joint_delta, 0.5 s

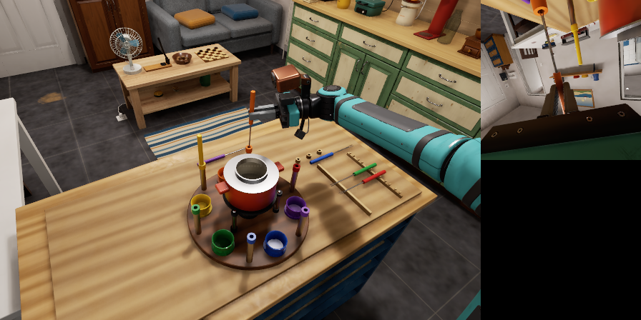R joints 13 2 102 86 72 -102, 767 53 261, 50 86 -14, -87 50 0, 12. Camera 223 486 726, 59 -43 -68, -57 -82 3

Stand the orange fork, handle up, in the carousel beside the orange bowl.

R500519564528497413488
